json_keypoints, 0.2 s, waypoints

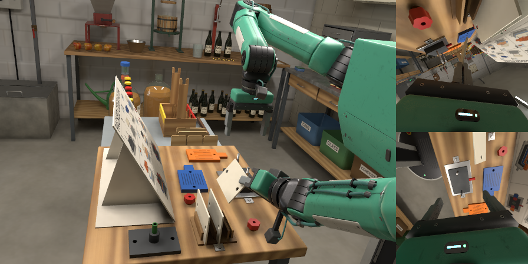R 406 -169 185, 0 0 -100, 100 7 0, 100. L 446 2 121, 29 -89 -35, 82 5 57, 3. Camera 708 642 529, -18 -90 -39, -98 15 10
{"right": {"points": [405.8, -168.3, 305.0, 345.8, -173.2, 185.1, 465.5, -164.5, 184.9]}, "left": {"points": [410.8, 108.3, 163.4, 455.2, 2.1, 127.6, 436.5, 1.0, 114.7]}}

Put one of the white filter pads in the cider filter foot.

{"right": {"points": [405.6, -168.3, 305.4, 345.7, -173.2, 185.5, 465.3, -164.4, 185.4]}, "left": {"points": [377.0, 66.9, 160.7, 430.1, -38.3, 135.9, 417.5, -38.8, 119.8]}}
